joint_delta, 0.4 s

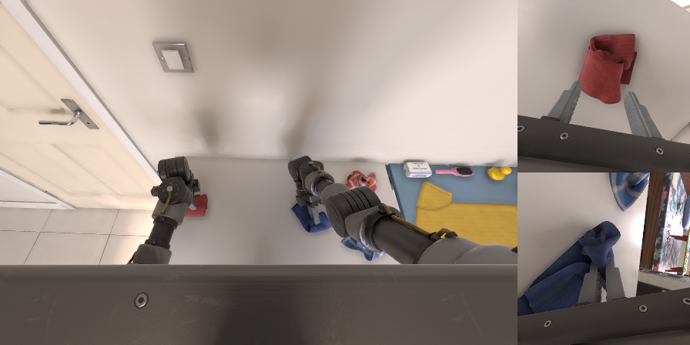R joints 33 -5 -16 24 -9 -106 -90, 388 -213 796, -70 -30 -65, -60 -26 76, 8. L joints 7 1 -9 90 20 -96 89, 452 243 847, 0 0 -100, 98 17 0, 60. Torso joints 940. Base. Head 0 60. Camera 117 0 1619, 50 0 -87, 0 -100 0

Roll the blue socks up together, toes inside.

R502498495502498508501497 B500500500
